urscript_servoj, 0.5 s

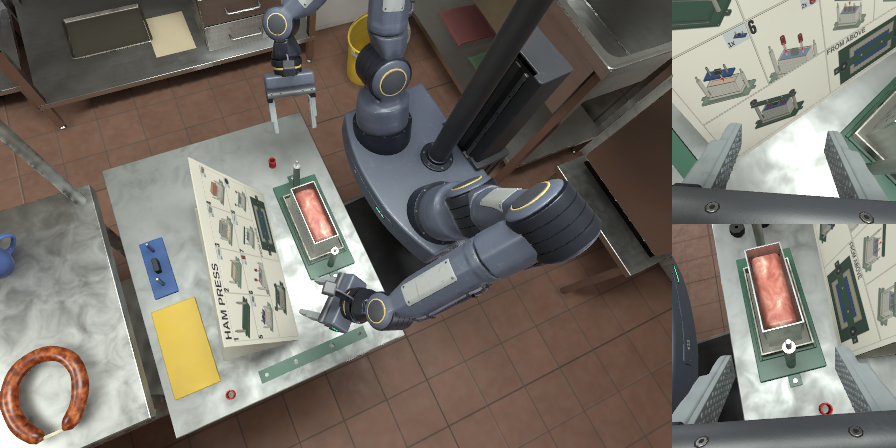R joints 9 -4 -12 132 25 52 67, 304 -189 246, 16 62 -77, 97 -26 0, 80. L joints 2 19 -15 121 51 30 65, 448 191 187, 40 -51 -77, -79 -61 0, 66. Torso joints 577. Base. Camera 572 334 1102, -25 -28 -93, -87 48 10
servoj([0.1529, -0.0751, -0.2068, 2.3043, 0.4432, 0.9151, 1.1651]) # right
rq_move(70) # right
servoj([0.0307, 0.3341, -0.2652, 2.1150, 0.8969, 0.5237, 1.1357]) # left
rq_move(102) # left
set_torso([0.577])
set_base([0.000, 0.000, 0.0000])

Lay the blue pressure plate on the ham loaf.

servoj([0.1528, -0.0778, -0.2066, 2.3064, 0.4430, 0.9145, 1.1653]) # right
servoj([0.0307, 0.3329, -0.2654, 2.1163, 0.8965, 0.5235, 1.1353]) # left
set_base([0.030, -0.041, 0.2151])
